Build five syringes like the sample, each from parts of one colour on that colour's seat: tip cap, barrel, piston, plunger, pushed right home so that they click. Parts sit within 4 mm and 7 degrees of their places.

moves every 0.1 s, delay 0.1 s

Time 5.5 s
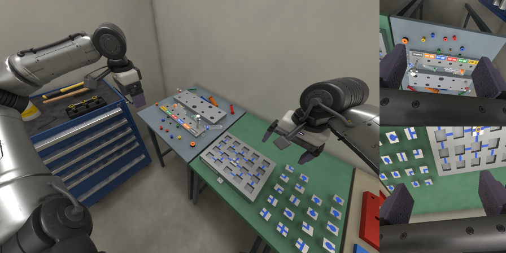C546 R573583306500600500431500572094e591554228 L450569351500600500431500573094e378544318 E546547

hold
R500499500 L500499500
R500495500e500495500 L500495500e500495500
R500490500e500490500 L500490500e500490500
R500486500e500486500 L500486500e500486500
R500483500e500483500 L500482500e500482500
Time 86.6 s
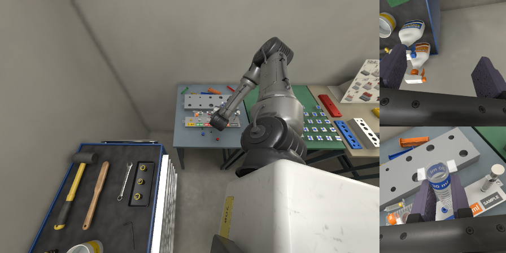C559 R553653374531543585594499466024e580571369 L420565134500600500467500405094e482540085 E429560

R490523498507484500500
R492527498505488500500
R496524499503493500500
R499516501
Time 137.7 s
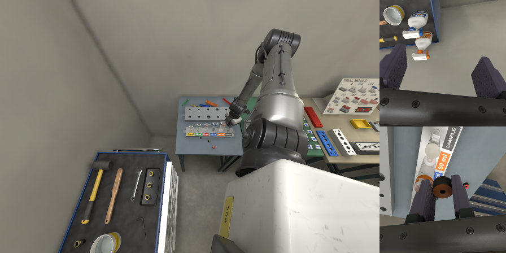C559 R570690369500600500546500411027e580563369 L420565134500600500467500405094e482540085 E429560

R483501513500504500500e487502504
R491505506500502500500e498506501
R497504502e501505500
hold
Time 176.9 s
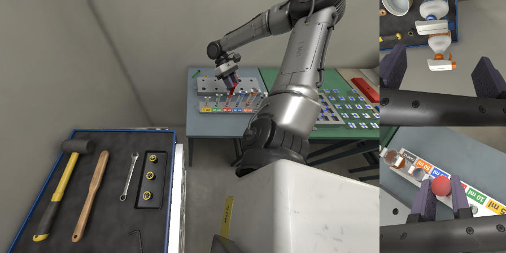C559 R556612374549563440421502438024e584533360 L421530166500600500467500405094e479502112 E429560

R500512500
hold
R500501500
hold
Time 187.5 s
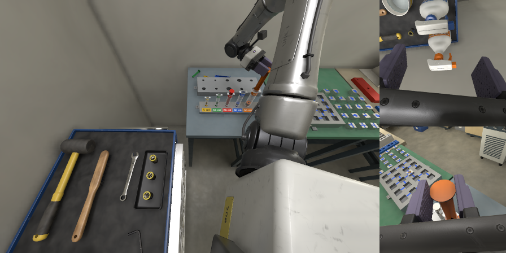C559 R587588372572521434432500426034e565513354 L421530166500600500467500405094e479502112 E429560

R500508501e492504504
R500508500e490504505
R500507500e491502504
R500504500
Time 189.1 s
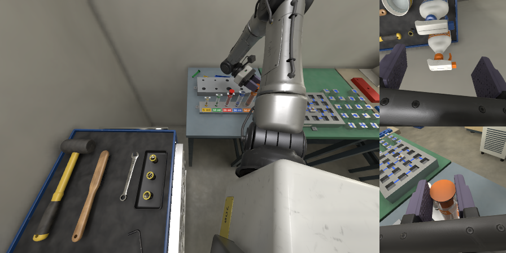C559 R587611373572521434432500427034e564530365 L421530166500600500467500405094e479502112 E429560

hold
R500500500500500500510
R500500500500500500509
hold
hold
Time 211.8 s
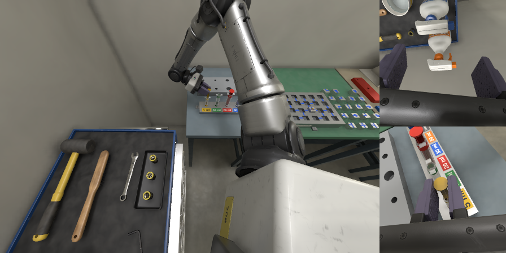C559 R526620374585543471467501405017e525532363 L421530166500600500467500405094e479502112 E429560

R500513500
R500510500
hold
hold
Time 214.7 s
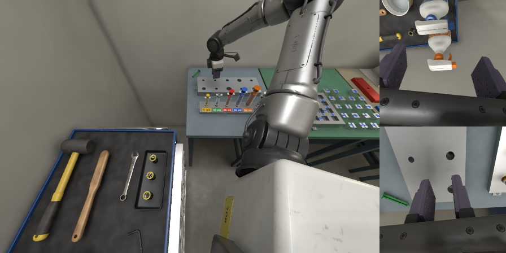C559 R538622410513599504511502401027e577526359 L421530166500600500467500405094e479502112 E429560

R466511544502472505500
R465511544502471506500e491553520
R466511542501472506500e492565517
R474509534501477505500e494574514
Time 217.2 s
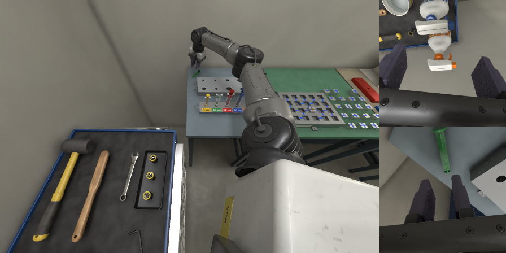C559 R511631445490599508578513438027e560580373 L421530166500600500467500405094e479502112 E429560

R500503502500500500497
R501506504
R501516505
R501525506
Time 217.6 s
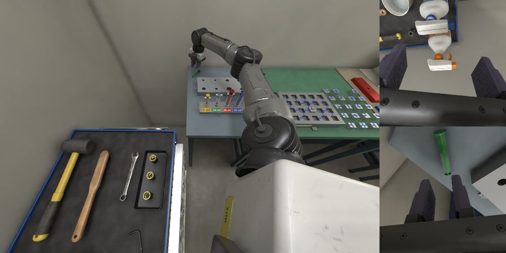C559 R512633446490599508578513438027e559581373 L421530166500600500467500405094e479502112 E429560

R501524504
R500516502
R500507502
R500502501
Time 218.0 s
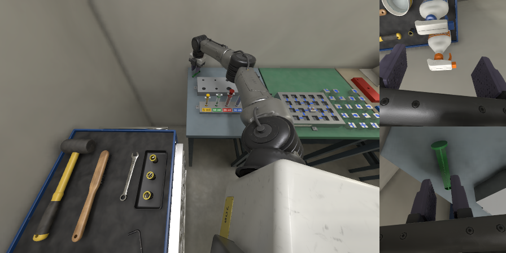C559 R512642448490599508578512438024e555585373 L421530166500600500467500405094e479502112 E429560

hold
hold
R500506500
R500513499
R499518499
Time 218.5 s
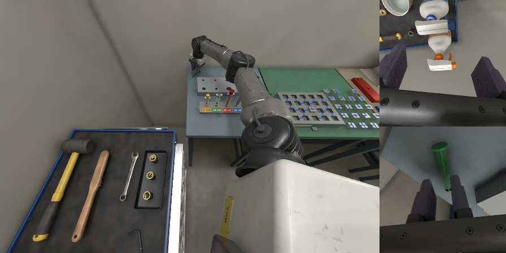C559 R512643448490599508578513438024e555586373 L421530166500600500467500405094e479502112 E429560

R500518500
R500513500
R500508500500500500483
hold
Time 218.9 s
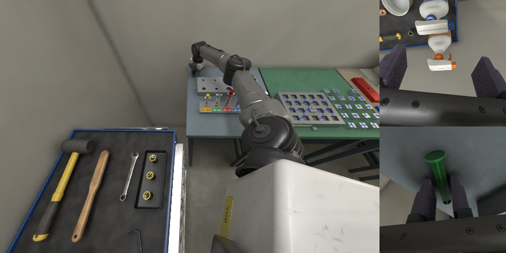C559 R512650448490599508578513438024e552589372 L421530166500600500467500405094e479502112 E429560

R500501500
hold
hold
hold
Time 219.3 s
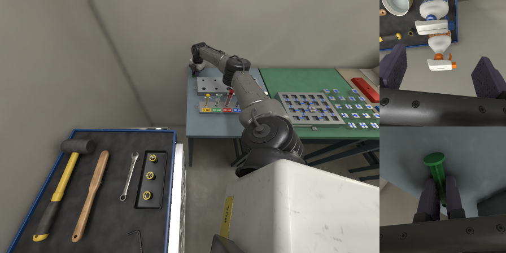C559 R512651448490599508578513438012e552590372 L421530166500600500467500405094e479502112 E429560

R500499500
R500494500
R501489500500501500500
R507488500500507500500
R515491500500514500500
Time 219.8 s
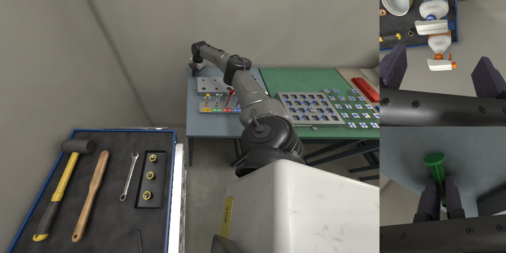C559 R512649448490599508577512438012e553589373 L421530166500600500467500405094e479502112 E429560

R524495499500522500500
R531498499500529500500
R533499499500531500500
R533500499499531500500
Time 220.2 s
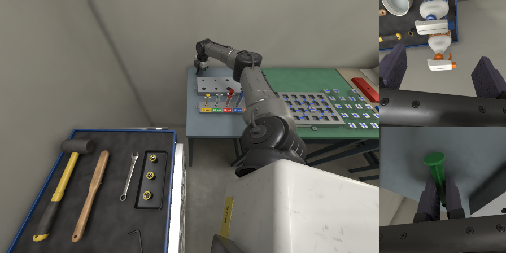C559 R521646448493599511554513417012e563583373 L421530166500600500467500405094e479502112 E429560

R533500499500532500500
R533500499500532500500
R530502498500529500500
R525504498500524500500
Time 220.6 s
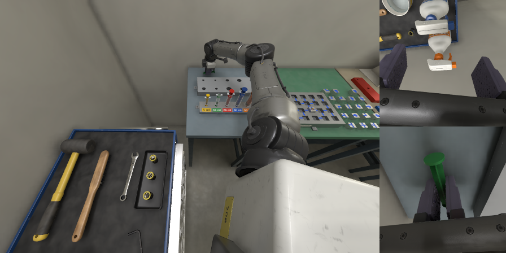C559 R535646447499599512510512401012e571576372 L421530166500600500467500405094e479502112 E429560

R516507499500515500500
R508509500500507500500
R502509500
R500507500
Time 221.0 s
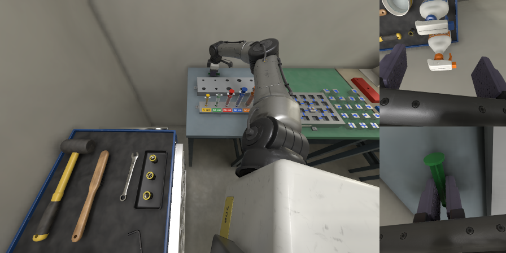C559 R543649447502599512486513402012e573573371 L421530166500600500467500405094e479502112 E429560

R500504500
hold
R500500500
hold
R500500500500500500512
hold
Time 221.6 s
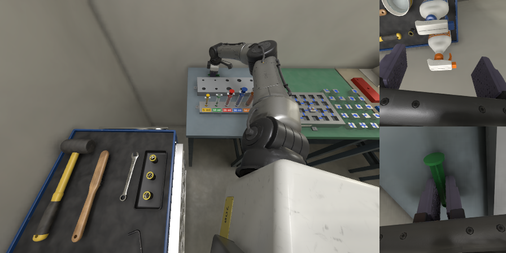C559 R543651447502599512486513402012e573574371 L421530166500600500467500405094e479502112 E429560

hold
hold
R500499500
R500492500
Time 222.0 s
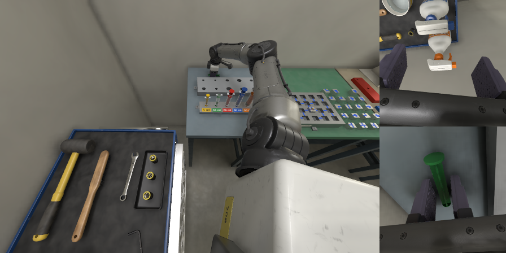C559 R543651447502599512486513402024e573574371 L421530166500600500467500405094e479502112 E429560

R500484500
R502479500499500502500
R505479499498500506506
R514486497496499514500e514482496
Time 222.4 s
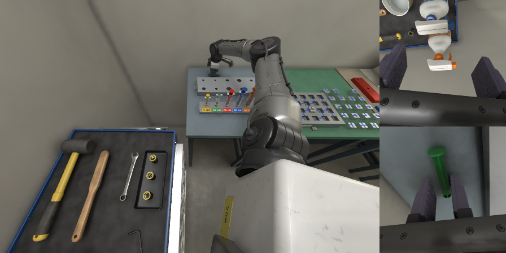C559 R543645447501599512485512402024e574570371 L421530166500600500467500405094e479502112 E429560

R521494496495498521500e516489496
R520500497496499519500e513497496
R514505498497500513500
R505504499498500507500
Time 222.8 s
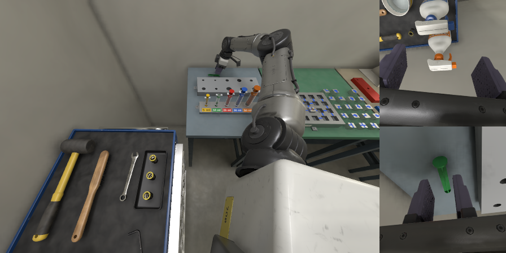C559 R551641445477597506485503401030e580565369 L421530166500600500467500405094e479502112 E429560

hold
R500500500
R501500500500500500500
R500500500
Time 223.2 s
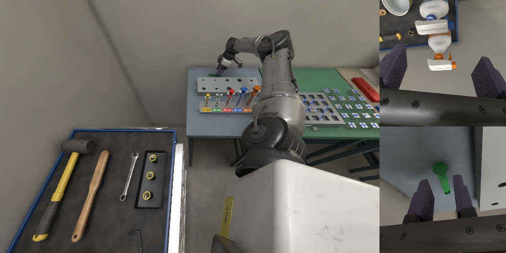C559 R552642445471596504485500401030e580566369 L421530166500600500467500405094e479502112 E429560

hold
hold
hold
R500506500
R500511500
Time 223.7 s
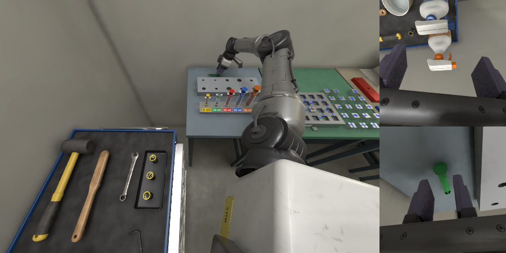C559 R552642445471596504485500401030e580566369 L421530166500600500467500405094e479502112 E429560

R500515500
R501516500
R500512500
R500507500500500500484
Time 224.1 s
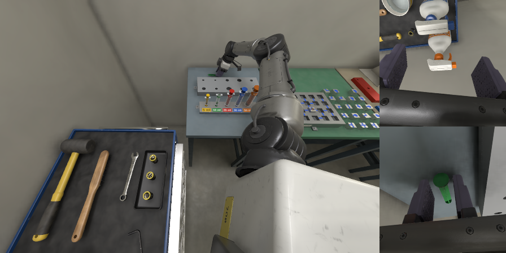C559 R552648445471596504485500401030e578570370 L421530166500600500467500405094e479502112 E429560

hold
hold
hold
hold
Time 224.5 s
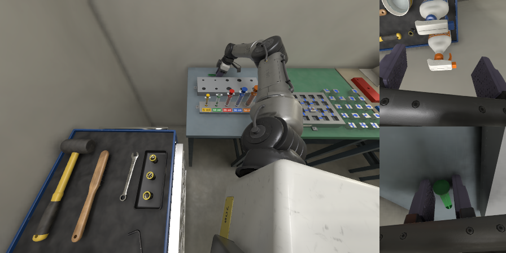C559 R552650445471596504485500401023e577571370 L421530166500600500467500405094e479502112 E429560

hold
R500499500
R500493500500500500493
R500485499500500500504
R499477495500500497500
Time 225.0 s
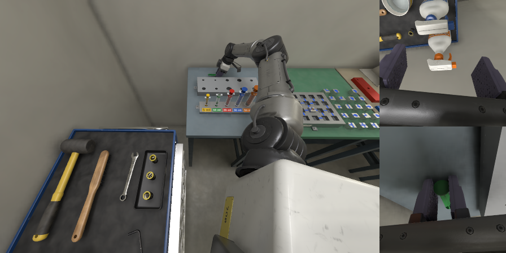C559 R552649445471596504485500401020e578570370 L421530166500600500467500405094e479502112 E429560

R498473489499500493500
R497472478498500487500
R496472468497500481500
R496474460496500476500
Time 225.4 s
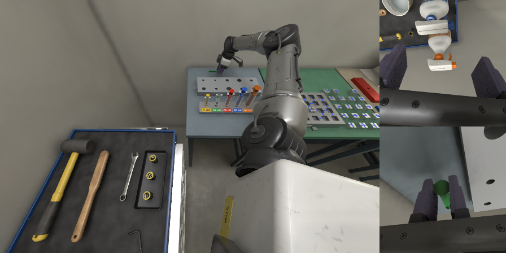C559 R551638440481598503485501401020e583559367 L421530166500600500467500405094e479502112 E429560

R495476456495500473500
R494477454495500472500
R494477453495500471500
R494476452495500471500e485480500
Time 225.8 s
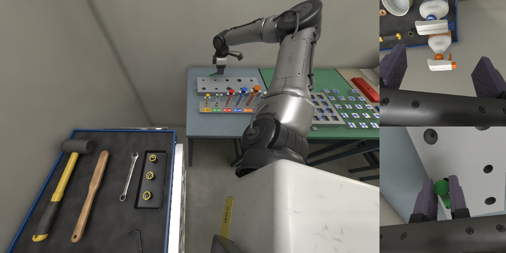C559 R549627422519598498486501401020e584545364 L421530166500600500467500405094e479502112 E429560

R494476452495501471500
R494475452495501471500
R493475452494501471500e480495504
R493474452494501471500e469486503
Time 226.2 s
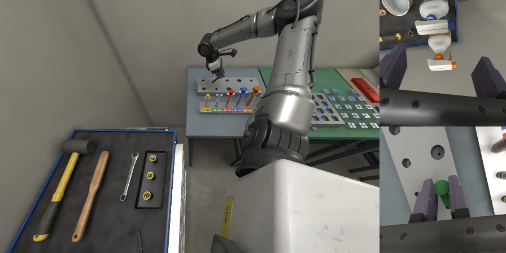C559 R547617401558581493486501401020e578538365 L421530166500600500467500405094e479502112 E429560

R493475453495501471500e456474500
R493479456495501473500e447473498
R493486461495501476500e445479497
R495496472496501483500e457490498
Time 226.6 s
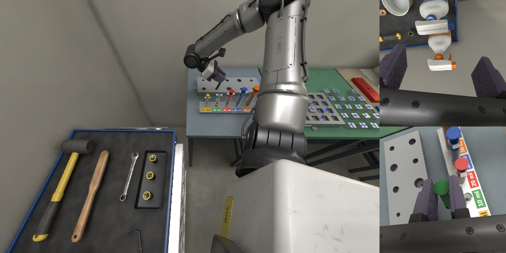C559 R543606382586550489486502401020e561529365 L421530166500600500467500405094e479502112 E429560

R497504484498501491500e472499500
R500505493498501496500e487502501
R500502498499501499500
R500500500
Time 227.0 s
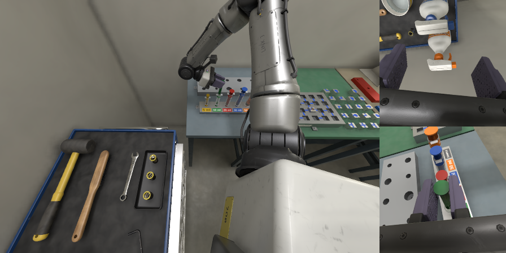C559 R542606374593534487486500401020e548526364 L421530166500600500467500405094e479502112 E429560

hold
hold
R500500501502500500500e496497498
R501500502504500500500e492493496
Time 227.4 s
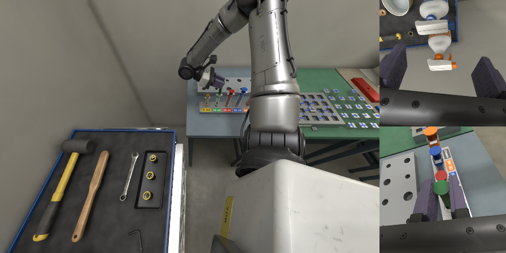C559 R542606374593534486485500401020e548526364 L421530166500600500467500405094e479502112 E429560

R501500502505500500500e490492495
R502501502504500501500e491493496
Re494495497
R500500501501500500500
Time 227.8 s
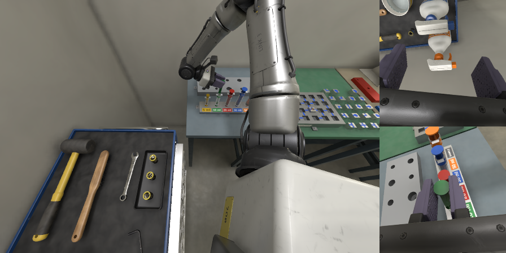C559 R542606374593535489485506401020e544523362 L421530166500600500467500405094e479502112 E429560

hold
hold
R500504500
R501508500
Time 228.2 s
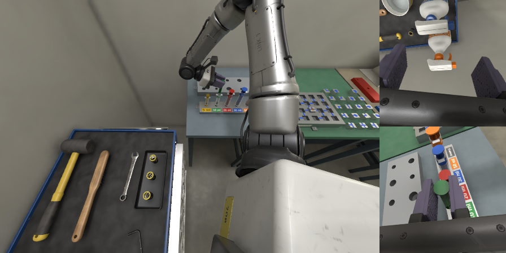C559 R542606375593535489485507401020e543523362 L421530166500600500467500405094e479502112 E429560

R501509499
R500507499
R500505500
hold
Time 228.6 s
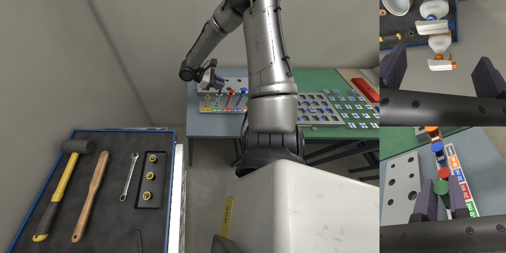C559 R542609375593535489486508401020e542525363 L421530166500600500467500405094e479502112 E429560

hold
hold
R501502498
R501498497
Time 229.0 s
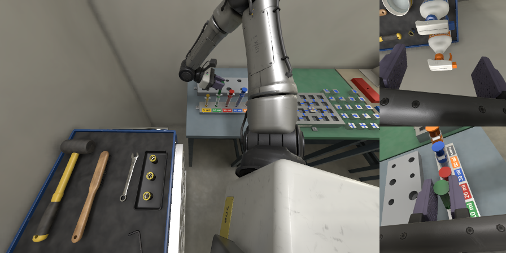C559 R542609375593534489486508401020e542525363 L421530166500600500467500405094e479502112 E429560

R501495498
R500493500
R500495501
R500498500
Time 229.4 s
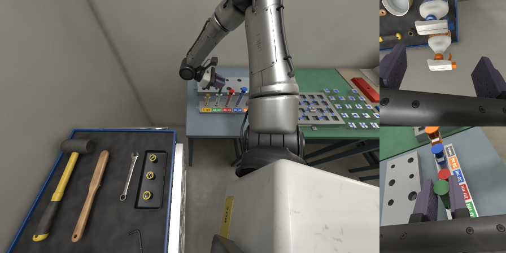C559 R543607375593536489486507401020e543523362 L421530166500600500467500405094e479502112 E429560

hold
hold
R500504500499500499500
R500507500498500499500
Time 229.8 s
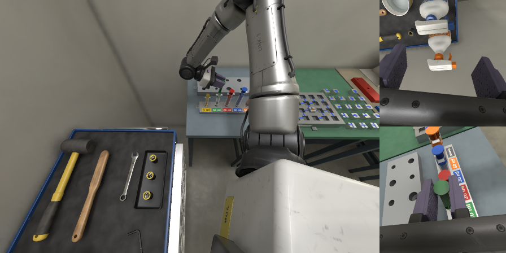C559 R543606374593536489485507401020e544523362 L421530166500600500467500405094e479502112 E429560

R500508500
R500508500
R500506500500500500500
hold
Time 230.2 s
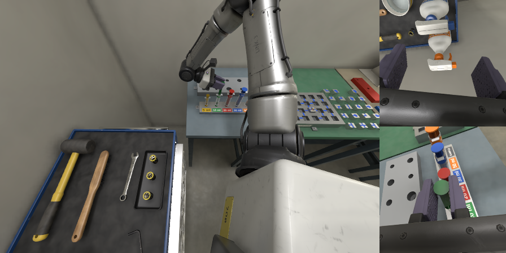C559 R543609375594534489486506401020e542526363 L421530166500600500467500405094e479502112 E429560

hold
hold
hold
hold
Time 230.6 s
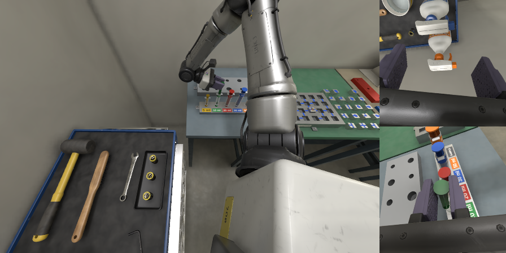C559 R542609375594533489486506401020e542526364 L421530166500600500467500405094e479502112 E429560

R500500498
R500497498
R500494499
R500492500
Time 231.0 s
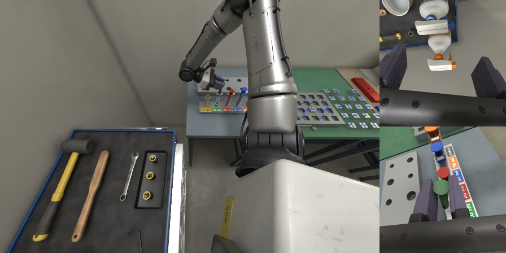C559 R542609375593534488486506401020e543525363 L421530166500600500467500405094e479502112 E429560

R500494500
hold
hold
hold
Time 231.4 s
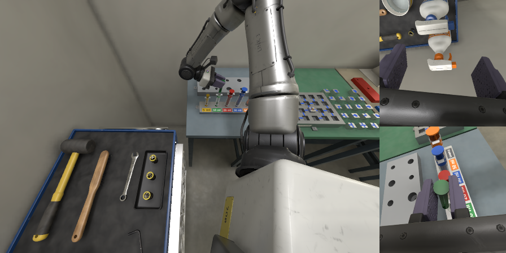C559 R543606374593534488486506401020e543524363 L421530166500600500467500405094e479502112 E429560

hold
hold
hold
hold
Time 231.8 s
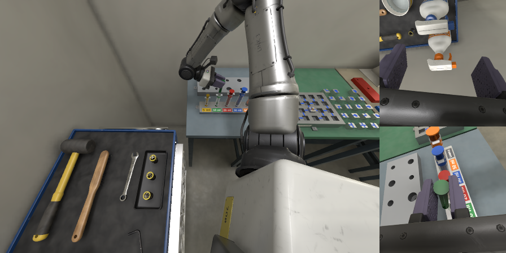C559 R543606374593534488486506401020e543524363 L421530166500600500467500405094e479502112 E429560

R501504500499500499500e493501500
R502508500497500498500e488504501
R501509500e486503500
R500507500e488501499
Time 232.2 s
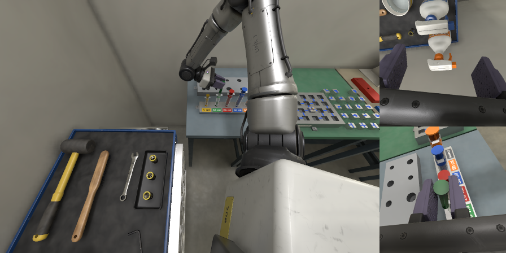C559 R543608374594532488486504401020e541525363 L421530166500600500467500405094e479502112 E429560

R500505499
hold
hold
R500504498
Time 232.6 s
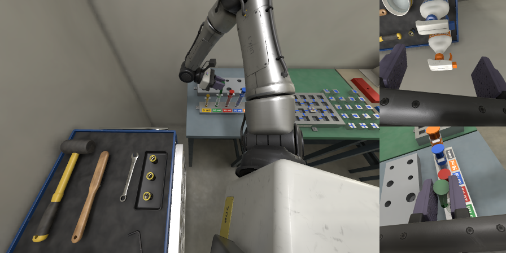C559 R543609375594531488486504401020e537524362 L421530166500600500467500405094e479502112 E429560

hold
R500502498
R500499498
R500495499
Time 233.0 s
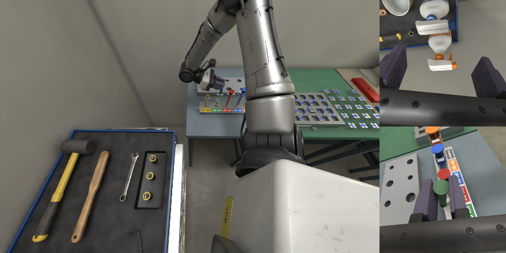C559 R543609375594531488486504401020e537524362 L421530166500600500467500405094e479502112 E429560

R500492500
R500493500
hold
hold
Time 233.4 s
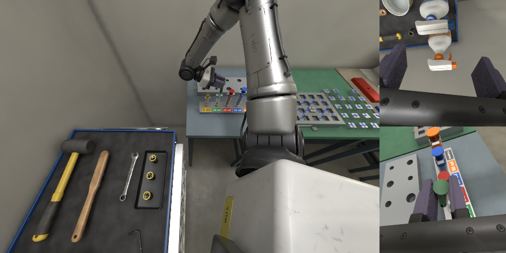C559 R543606374594532487486503401020e539522361 L421530166500600500467500405094e479502112 E429560

hold
hold
hold
hold
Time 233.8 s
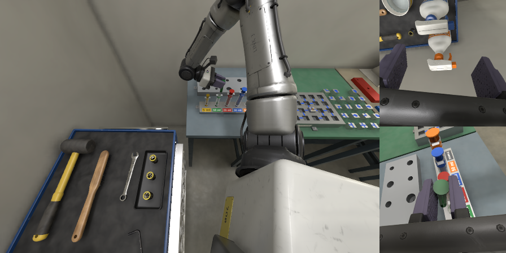C559 R543606374594532487486503401020e539522361 L421530166500600500467500405094e479502112 E429560

R500495500
R500490500
R500492501501500505500
R499498501501500510500
